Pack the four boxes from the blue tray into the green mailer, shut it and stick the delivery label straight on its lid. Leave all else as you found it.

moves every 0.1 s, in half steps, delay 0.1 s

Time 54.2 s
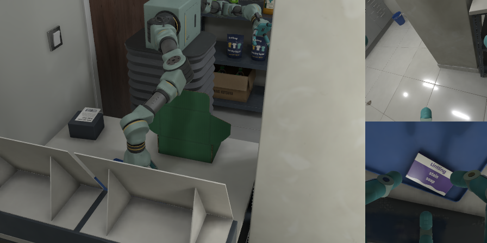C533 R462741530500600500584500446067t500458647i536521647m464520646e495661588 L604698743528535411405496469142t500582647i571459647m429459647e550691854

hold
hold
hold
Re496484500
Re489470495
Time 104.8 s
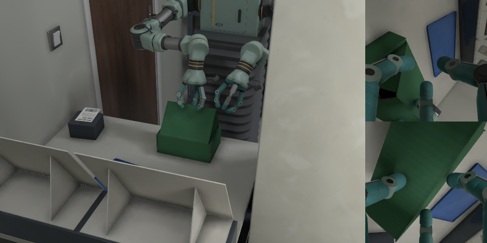C533 R508715618490595470468468411057t500464646i532518646m468518647e456663676 L536704595454573450498443418033t500524646i521488647m479488646e625691638

L408550444524514484500
Rt500499501 L422564458521510471500
L435576468517508461500
L446584477515508455500
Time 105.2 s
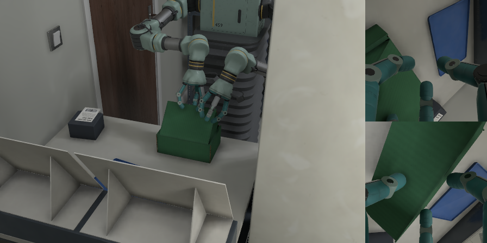C533 R508715618489594469469467411058t500463647i532518646m468518647e456663676 L521710585458583465487456411033t500524646i521488647m479488646e606686633

Rt500498500 L450592482516508453500
L455594485515506455500
L461586494513506461500
Rt500499500 L469570504510504469500
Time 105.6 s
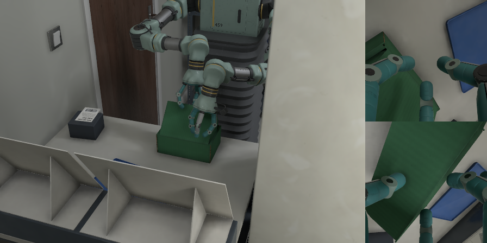C533 R507715618489595469469467411058t500463647i532518646m468518647e456663676 L513725581479594474474469409033t500524646i521488647m479488646e585680633

L478552517506502480500
L485538528
L492524528
Rt500501500 L496512521498500499500
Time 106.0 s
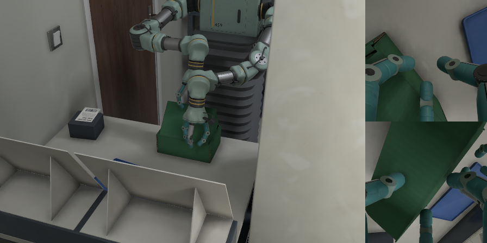C533 R507715618490595469469467411058t500462647i532518646m468518647e456663676 L508735582492598479468478408033t500524646i521488647m479488646e571678637

hold
hold
hold
hold
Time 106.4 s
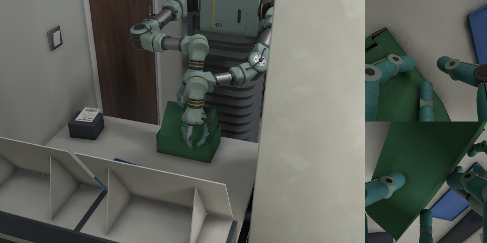C533 R507715618489595469469467411058t500462647i532518646m468518647e456663676 L508737585493597479468477408033t500524646i521488647m479488646e571680638

hold
Rt500501501
L507494504
Rt500502500
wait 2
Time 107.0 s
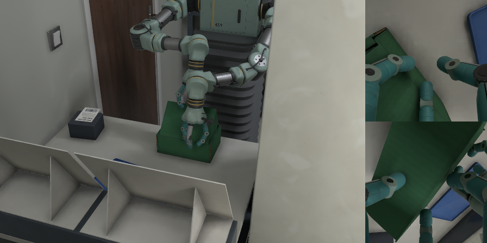C533 R507715618490595469469468411058t500463647i532518646m468518647e456663676 L508737585493597479468477408033t500524646i521488647m479488646e571680637

R501498503497500501500
R502500504487500506500
R503504507475498510500
R505506508464498512500
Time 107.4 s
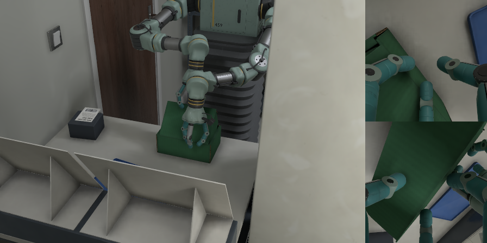C533 R507715618489594468469466411058t500463647i532518646m468518647e456663676 L508737585493597479468477408033t500524646i521488647m479488646e571680637

R504508509458498514500
R502508508455500514500t500499500
R503508507455500514500
R503510507458500514500
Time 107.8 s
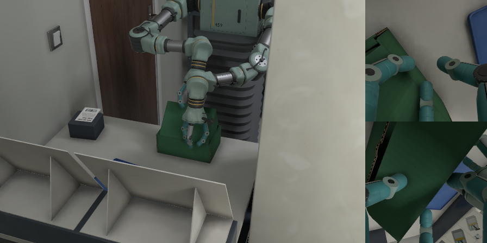C533 R507716619483585449473447420057t500465646i532518646m468518647e454667678 L508737585493597479468477408033t500524646i521488647m479488646e571680637

R505512508458500514500
R506518513461500513500t500498501
R509524520465500511500
R509530523469500511500
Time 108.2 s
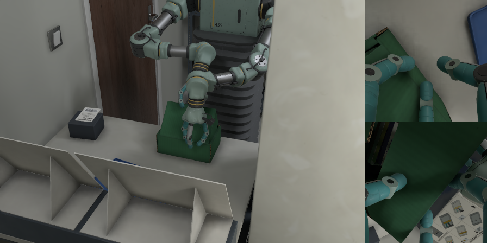C533 R508718619477570432477428434057t500464646i532519646m468519647e455675680 L508737585493597479468477408033t500524646i521488647m479488646e571680637

R509530523473500509500
R508532521479500508500
R509528520485500505500
R508520514491500504500
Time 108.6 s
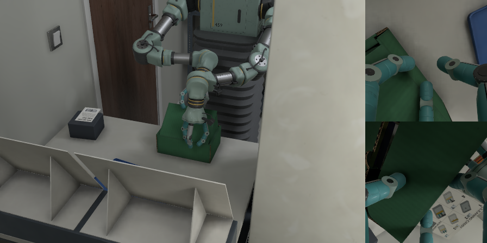C533 R509722622474557422481418446058t500463647i532519646m468519647e456684683 L508737585493597479468477408033t500524646i521488647m479488646e571680637

Rt500499500i500499501
R502504504
Rm500498500
Ri500498500m501498499
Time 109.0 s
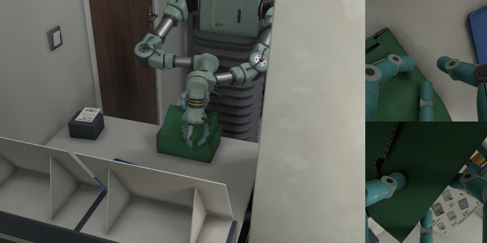C533 R509724623473554420483416449059t500463647i532519647m468519647e457687685 L508737585493597479468477408033t500524646i521488647m479488646e571680637

hold
R503502502507500497500
R502508504519500493500
R503512507533500490500e493470489
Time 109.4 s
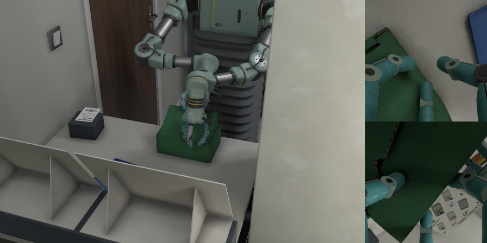C533 R509725624473554420483416449058t500462647i532519647m468519646e457687685 L508737585493597479468477408033t500524646i521488647m479488646e571680637

R504514509539500487500t500501500i500498499e492464486
R505518510539500487500 L503498502
R506526513534500488500
R506532513527500491500
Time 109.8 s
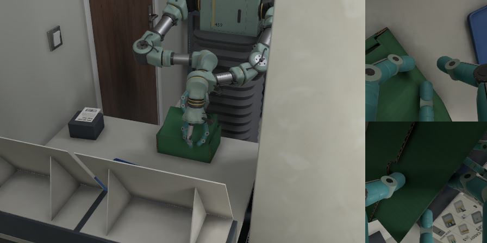C533 R510728625477569432478428434058t500463647i532519646m469518646e456683683 L508737585493597479468477408033t500524646i521488647m479488646e571680637

R506536513523500493500m500498501
R505538510520500494500
R505536508518500495500
R503532507512500496500m499499500 L506482502t500496500i495503499m504502500
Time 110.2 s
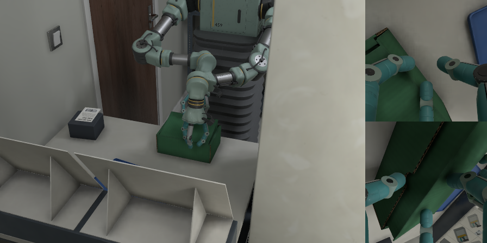C533 R510734627480579442474439425057t500463647i532518646m469518647e456683683 L508737585493597479468477408033t500524646i521488647m479488646e571680637

R502528504509500496500 L513456499501500503500
R502512508507500497500 L519440500504500509500t500496500i495503500m504502500
R502486515i500499501 L525444506507502523500t500496500i496502500m504502500
R492462531503500499500t500509500i493496501m507495500 L531458515512504534500t500496500i497502500m504502500
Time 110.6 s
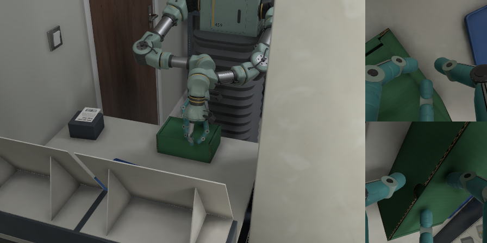C533 R511739627482583447473444421058t500463647i532518646m468518647e456684683 L509733584491597479468477408024t500520646i517490646m482490646e574679636

R477450544t500512500i490495500m511494500 L533470523512504541500t500496500i496503500m504502500
R456448558t500512500i489495500m511495500 L535472527513504544500t500496500i496502500m504502500
R441450567t500503499i495498499m504498499 L533476530513504544500t500496500i496502500m504502500
R439456566t500506498i491496497m508496497 L533476530514506545500t500496500i496502500m504502500
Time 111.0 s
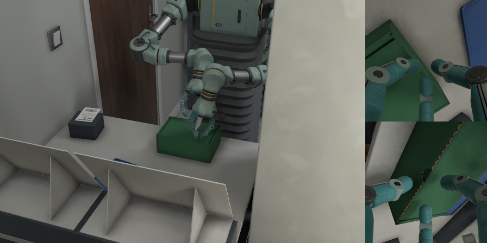C533 R508733633482584448473445421038t500474647i524513647m477513647e452681685 L513727587472595485471477407015t500515646i513493647m486492646e588684633

R445464557t500502499i498499499m502499499 L533476530514506542500t500496500i496503500m504502500
R462474542t500505499i495497498m505497498 L531478526513506539500t500496500i496503500m504502500
Rt500504499i496498499m504498499 L527480522510504533500t500495500i496503500m504503500
Rt500499501i501501501m499501501 L519486515507502523500t500495500i495502500m504503500
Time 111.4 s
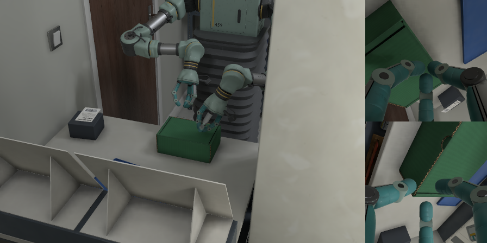C533 R499727642483584448473445421027t500478645i518511645m481511645e442676692 L518723591450586493474478406005t500510646i508495647m491494647e603691635

Rt500500501i500500501m500500501 L511490509503502514500t500495500i496502500m504503500
Rt500497502i503502502m497502502 Lt500497499i496503498m504502498
Ri502501501 Lt500495497i493504496m507504496
Lt500495497
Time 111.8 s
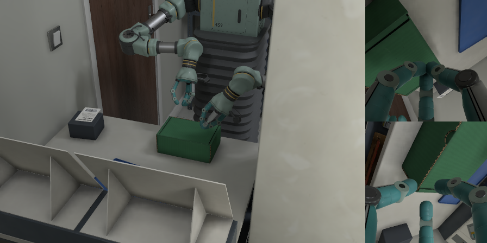C533 R498726643482584448473446421026t500479646i518511646m482511646e441676692 L520722593441581496475478406000t500507648i507496648m493496648e608693637

hold
Lt500495498i493504496
hold
hold
R501498503 L501498503
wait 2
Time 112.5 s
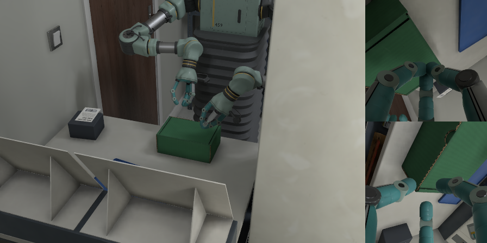C533 R498726643482584448473445421029t500477647i519511646m481511646e441676692 L520722593441581496475478406000t500507647i506496648m493496647e608693637

B498502495
Lt500496498 B494507482
Li494503497 B488515463
B483521447
B480525439
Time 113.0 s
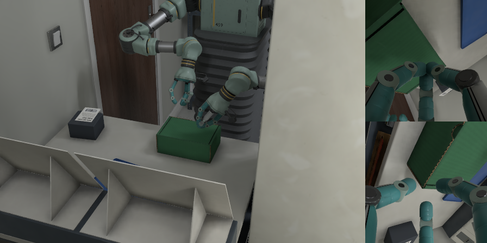C533 R495727647480584450469446422029t500477647i519511646m481511646e442676699 L515722596441581500470478407000t500507647i506496648m493496647e607694636

B480524441
R504498500 B483521449
B489514465
hold
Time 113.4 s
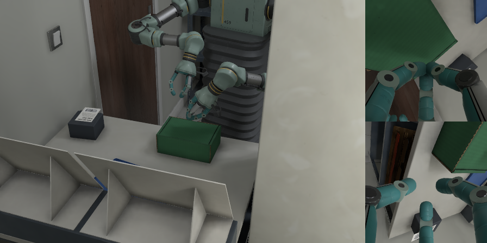C533 R494726664472584453457445428029t500477647i519511646m481511646e448676723 L505721610442581509456477413000t500507647i506496648m493496647e600694633

hold
hold
hold
L507492507500500500500
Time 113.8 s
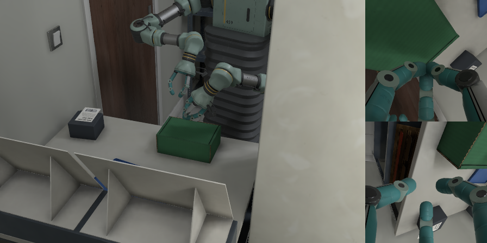C533 R492727664471584454455446429029t500477647i519511646m481511646e449676726 L502722610442581511453478414000t500507647i506496648m493496647e598693632

Lm506504497
hold
hold
hold
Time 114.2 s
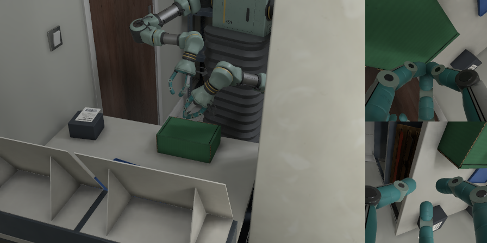C533 R493726665471584454455445429029t500477647i519511646m481511646e449676726 L503721611442581511453478414000t500507647i506496648m493496647e599693632

Lt500497498i494502497
Lm505503497
hold
Lt500496498
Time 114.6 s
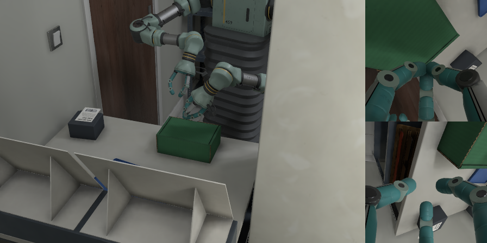C533 R493726665471584454455446429029t500477647i519511646m481511646e449676726 L502722611442581511453478414000t500508647i506496648m493496647e599693632

R496496502498502499500
R466494505493506493500
R430492505488512485500
R395490509482518477500
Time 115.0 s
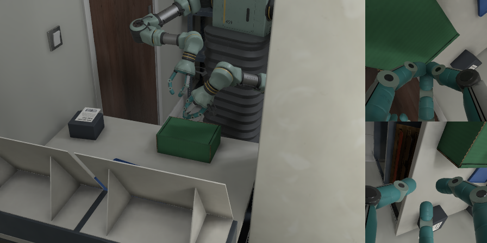C533 R492726665471584454454445430029t500477647i519511646m481511646e449676727 L503722611442581511453478414000t500508647i506496648m493496647e599693632

R372486511476522471500
R360484511473524468500 L500496504
R356484510473524468500 L506496499500498500500
R356484510473524468500 L527496479500490500500
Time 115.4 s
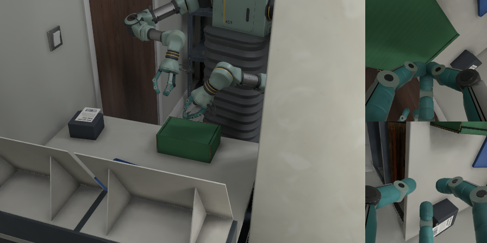C533 R474725666477582448439446442029t500477647i519511646m481511646e440675749 L502722611442581511453478414000t500508647i506496648m493496647e599693632

R357484509473524468500 L551498454500480500500
R361484509473524468500 L574498431500472500500i495502497
R368486511473526468500e494476584 L585498421500468500500
R377486512471526467500e498478567 L581498428500470500500
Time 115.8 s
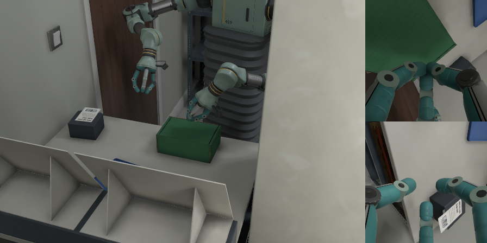C533 R450723667484577439423451459029t500477647i519511646m481511646e437672770 L508722605442581506460478411000t500508647i506496648m493496647e604693631

R384488514471526467500e499480554 L567498443500474500500
R393490515471526467500 L541496465
R400492515473526468500
R406494518474524467500 L508498495
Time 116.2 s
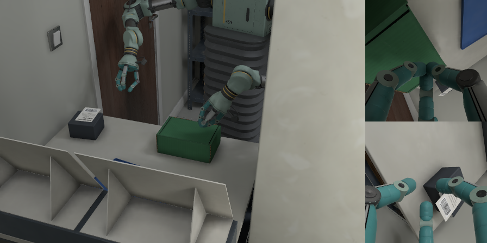C533 R431721669487570429410462478029t500477647i519511646m481511646e436668781 L519722595441581497474478406000t500508647i506496647m493496647e613693630

R411494521472522466500
R422494526473520464500
R434496529473520464500
R455500530473520464500
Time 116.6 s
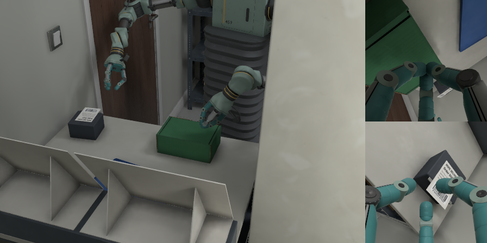C533 R416721672491561421403478494029t500477647i519511646m481511646e437667786 L519722594442581497475478406000t500508647i506496647m493496647e613693630

R469504530473520464500
R480508528473520464500
R485512524473520464500
R487518518473520464500
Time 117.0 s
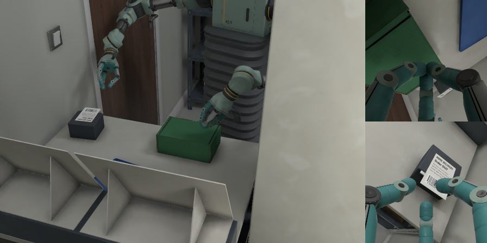C533 R410721677493550414400498507029t500477647i519511646m481511646e439669790 L520722594442581497475478406000t500508647i506496647m493496647e613693630

R484526511476522463500
R476542501480526464500
R468556487486528463500
R461572473490530463500
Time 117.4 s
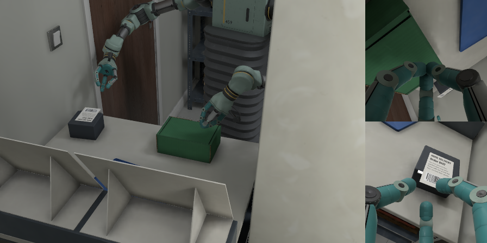C533 R406725678492540409404520518029t500477647i519511646m481511646e442679792 L520722594442581497475478406000t500508647i506496647m493496647e613693630

R458578462493530462500
R461572461494526468500e526572417
R469558466496522473500e526562426
R482536479
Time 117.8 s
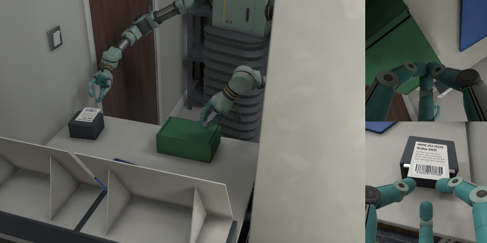C533 R399738673485538409414540531029t500477647i519511646m481511646e446691782 L519722594442581497475478406000t500508647i506496647m493496647e613693630

hold
hold
hold
hold
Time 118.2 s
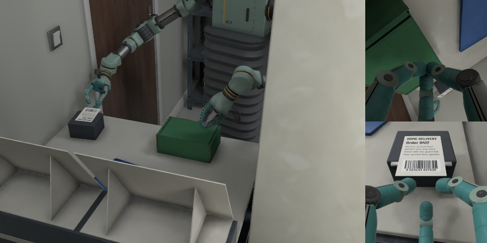C533 R396743671482538409419547535029t500477647i519511646m481511646e448696777 L519722594442581497475478406000t500508647i506496647m493496647e613693630

hold
Lm504503497
hold
L503498499
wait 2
Lt500496498
hold
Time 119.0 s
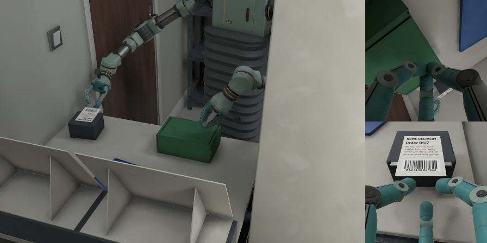C533 R396743671482538409419546535029t500477647i519511646m481511646e448696777 L519722594442581497475478406000t500507647i506496647m493496647e613693630

hold
R505494477
R508494453
R506494438
R503496440 Lm505503497
R500496460
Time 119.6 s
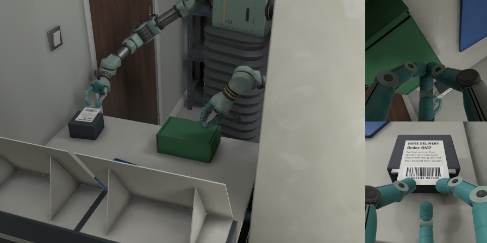C533 R397742665482537409419546535029t500477647i519511646m481511646e448696772 L519722594442581497475478406000t500507647i506496647m493496647e613693630

hold
hold
Rt500505499i497498500m503498500
Rt500506499i496498500m504498500
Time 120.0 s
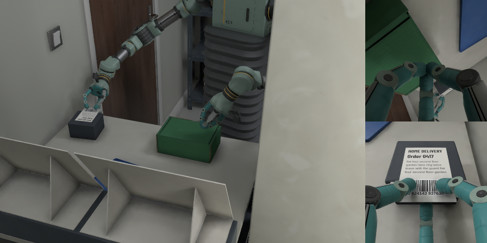C533 R396742660482538409419546535029t500477647i519511646m481511646e448697767 L519722594442581497475478406000t500507647i506496647m493496647e613693630

Rt500506500i496498500m504497500
Rt500504500i496498500m504497500
Rt500504500i496498500m504497500
Rt500505500i496497500m504498500
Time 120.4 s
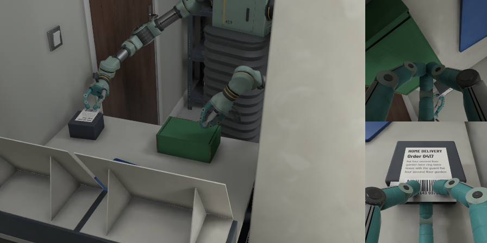C533 R396742660482538409419546535019t500484647i515509646m485509647e448697767 L520722594442581497475478406000t500507647i506496647m493496647e613693630

Ri496497500m505498500
Rt500504500i496497500m505498500
Rt500505500i496498500m505497500
Rt500505500i496498500m505497500
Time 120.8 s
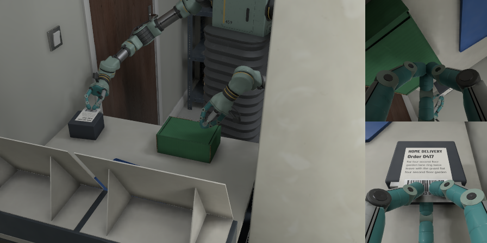C533 R396742660482538409419546535008t500489647i511506647m490506647e448697767 L519722594442581497475478406000t500507647i506496647m493496647e613693630

Rt500505500i495498500m501499500
Rt500505500i495497500
Rt500502499i497499499m504497498
Rt500506496i492496494m511494494
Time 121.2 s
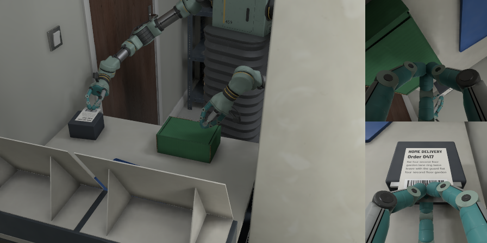C533 R396742660482538409419546535003t500493648i508504648m490506648e448697767 L520722594442581497475478406000t500507647i506496647m493496647e613693630

Rt500511493i486493490m517490490
Rt500514492i483491488m520488487
R503496502
R503492507
